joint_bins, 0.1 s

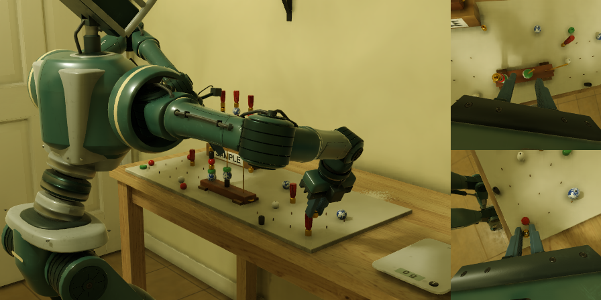R joints 106 91 -120 107 -66 63 -69, 375 -373 84, 12 48 -87, 97 -24 1, 15. L joints 113 23 -114 127 -115 62 91, 401 18 148, 47 -19 -86, -38 -93 0, 39. Torso joints 325. Base. Camera -619 -1265 590, 61 75 -26, 77 -63 -1

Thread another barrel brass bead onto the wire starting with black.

130 126 133 142 119 124 159 24 134 140 128 137 133 131 127 90 128 128 128 128
